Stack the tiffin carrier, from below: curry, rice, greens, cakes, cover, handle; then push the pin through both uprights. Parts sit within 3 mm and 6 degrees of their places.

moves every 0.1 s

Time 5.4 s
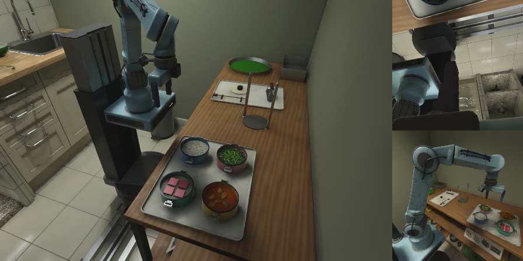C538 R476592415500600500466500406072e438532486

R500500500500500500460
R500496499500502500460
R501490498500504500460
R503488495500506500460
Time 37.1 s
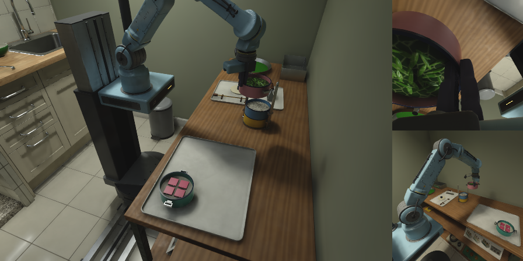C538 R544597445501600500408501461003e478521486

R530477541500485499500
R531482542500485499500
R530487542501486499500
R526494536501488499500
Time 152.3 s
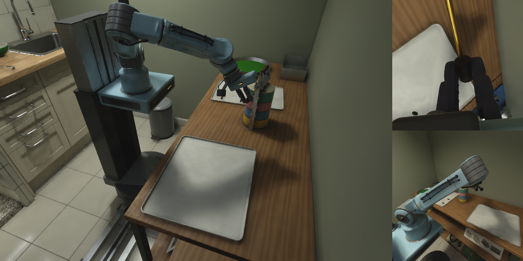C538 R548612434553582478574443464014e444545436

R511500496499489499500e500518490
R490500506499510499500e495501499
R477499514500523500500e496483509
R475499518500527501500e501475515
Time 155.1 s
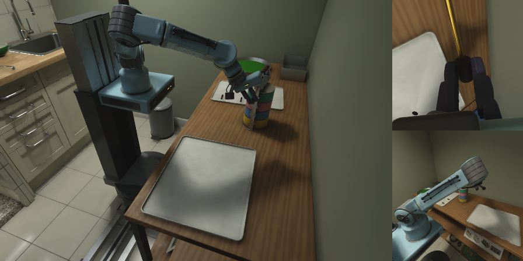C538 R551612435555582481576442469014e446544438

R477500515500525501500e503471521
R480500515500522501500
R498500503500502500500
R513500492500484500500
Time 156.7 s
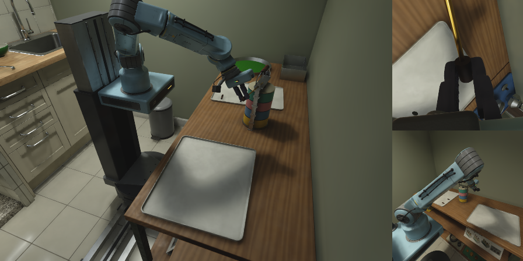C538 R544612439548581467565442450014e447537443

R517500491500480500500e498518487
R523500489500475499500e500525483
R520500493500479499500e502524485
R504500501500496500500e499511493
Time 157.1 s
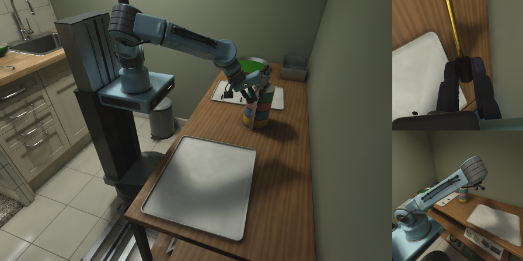C538 R552612435555582484577443473014e447546437

R486500509500515500500e496493503
R478499515499525500500e499479513
R479500517500525501500
R493501508500508501500
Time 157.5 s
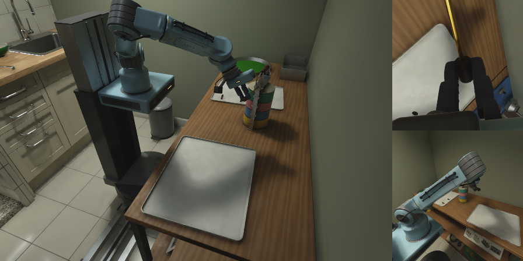C538 R545612440548582468565442451014e446540441

R511500495500486500500
R521501488500475500500
R524500490500474499500
R511499497499489499500e500518489
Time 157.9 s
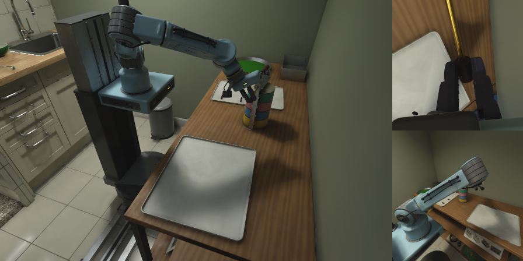C538 R552612436554582483577443471014e446547436

R492500506499509499500e496502498
R480500513500523500500e498484509
R477500517500527501500e504477516
R488500511500515501500e504486510
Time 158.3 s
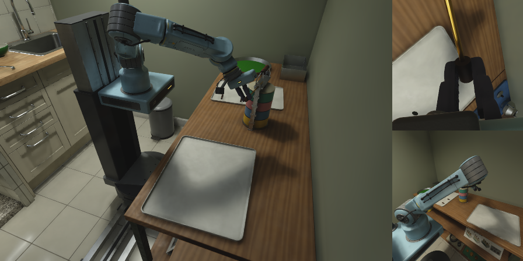C538 R546612439549582469566442452014e446543439

R506500499500492500500e500505497
R519500490500477500500e498519487
R524500489500473499500e501526485
R515499495500484499500e501519490
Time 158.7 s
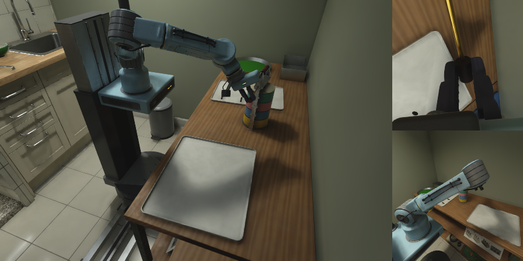C538 R551612436554582482576443469014e446549435

R496499505500505499500e498499500
R481499513499522500500e499481510
R477499517500527501500
R487500512500516501500
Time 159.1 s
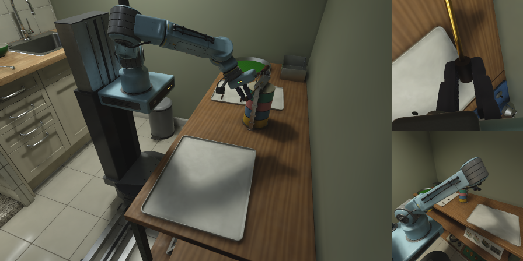C538 R546612440549582470567442453014e446544438

R504500500500495500500
R518500491500478500500
R523500489500473499500
R516500495500483499500
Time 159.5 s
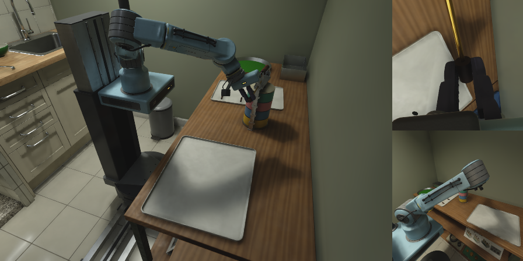C538 R551612437554582481576443469014e446549435

R497500504500505499500e500496502
R482499512500521500500e500479512
R478499517499527501500e504474517
R487500512500516501500e505485512
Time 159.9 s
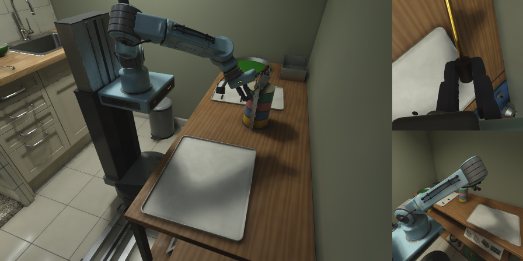C538 R546612440549582470567442453014e446543438

R504500500500494500500e500503498
R517500491500478500500e498518488
R524500489500473499500e500524486
R516500495499483498500
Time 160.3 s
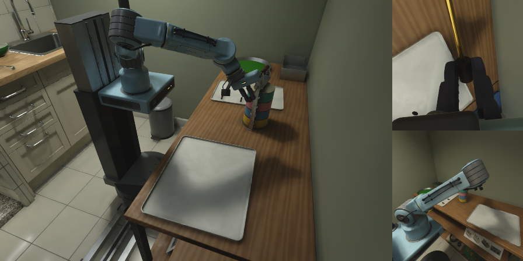C538 R551612437554582482576443468014e446548435

R497500504499504499500
R483500512500520501500e500479512
R479500516500526501500e504476516
R486500512500518501500
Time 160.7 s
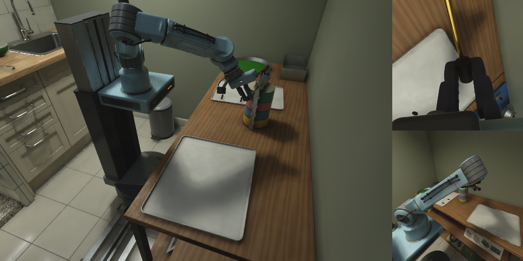C538 R547612440550582471567442454014e447543439

R502500501499497500500
R516500492500480500500
R521500490500474500500
R517499494499479499500
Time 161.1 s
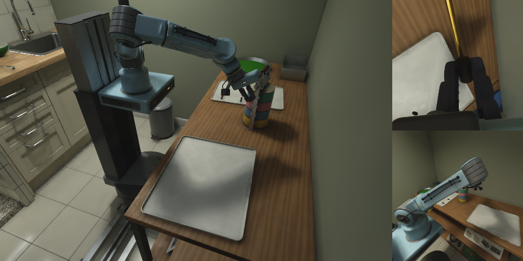C538 R551612438553582481576443468014e447547436

R500500502500500499500e500501499
R485500510500518500500e500483510
R479499515500526501500e503475517
R483500514500522501500e506480515
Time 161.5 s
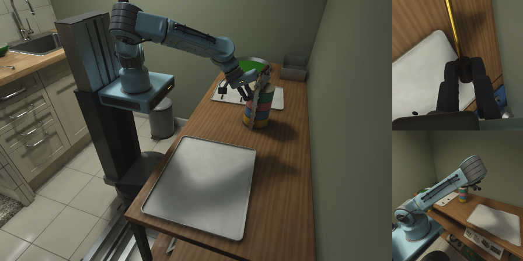C538 R548612440550582472569443455014e447543439

R498500504500502500500
R514500493500482500500
R521500489500474499500
R520499492499477498500e501517490
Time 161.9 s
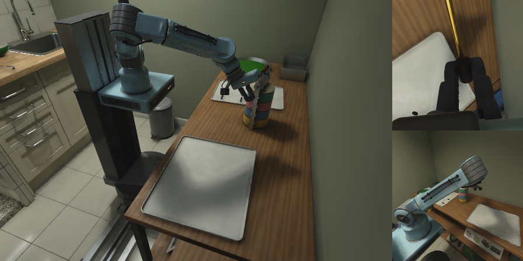C538 R551612438553582480575443466014e447546437

R505499500499495499500e503494505
R488500508500514500500
R480500513500524501500
R480500516500526501500
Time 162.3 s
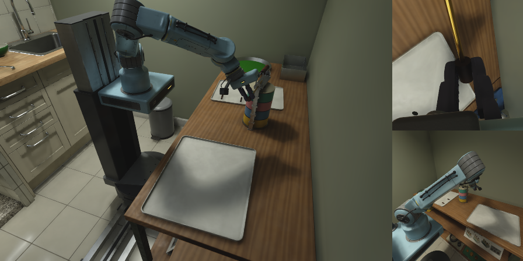C538 R549612440551582473570442458014e448539442

R493500508500510501500
R509500496500489500500
R518501490500477500500
R520500491500475499500
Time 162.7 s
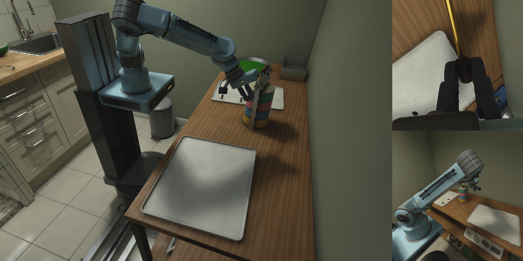C538 R550612439552582477573443463014e449540441

R513499496500485499500e501508495
R497499504500504499500
R484499510499519500500
R480500514500525501500
